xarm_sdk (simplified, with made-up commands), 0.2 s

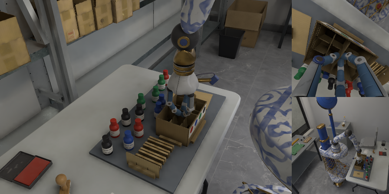R 436 55 641, -1 -2 -100, -21 98 -2, 2, tips 0 -11 147, 7 5 147, -7 5 146. Base. Camera 90 579 1147, 56 -59 -59, -73 -68 -3
arm.set_servo_cartesian([435.6, 55.5, 641.0, -178.8, -0.9, -167.8])
arm.set_gripper_position(15)
arm.move_thumb(0.0, -10.7, 146.9)
arm.move_index(7.0, 5.0, 146.6)
arm.move_middle(-6.6, 5.1, 146.5)
base.move(0.0, 0.0, 0.0)

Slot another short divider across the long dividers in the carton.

arm.set_servo_cartesian([435.7, 55.5, 640.9, -178.8, -0.9, -167.9])
arm.set_gripper_position(29)
arm.move_thumb(0.0, -12.1, 145.9)
arm.move_index(8.7, 5.8, 145.6)
arm.move_middle(-8.1, 6.1, 145.5)
base.move(-0.1, 0.0, 0.0)
